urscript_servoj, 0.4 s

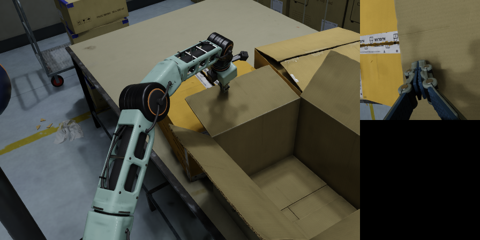R joints -42 52 -25 51 36 54 16, 671 449 1097, 32 38 -87, 9 -92 -37, 0. Torso joints 395. Camera 48 -427 1827, 34 70 -63, 85 -51 -11
servoj([-0.7401, 0.9097, -0.4329, 0.8863, 0.6204, 0.9479, 0.2712])
rq_move(255)
set_torso([0.395])

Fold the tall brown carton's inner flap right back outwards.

servoj([-0.7566, 0.9360, -0.4493, 0.8827, 0.6253, 0.9297, 0.2767])
